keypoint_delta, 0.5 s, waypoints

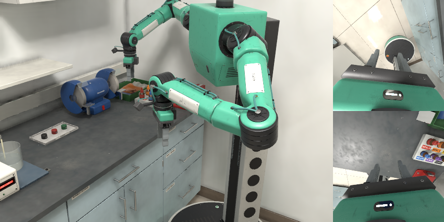R -192 592 1851, 1 100 0, 16 0 99, 54. L -9 588 1120, 0 100 1, -27 0 96, 54. Base. Camera 832, 0 39 92, 100 -1 0

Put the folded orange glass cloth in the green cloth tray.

R490491368511499499490500501 B500500500
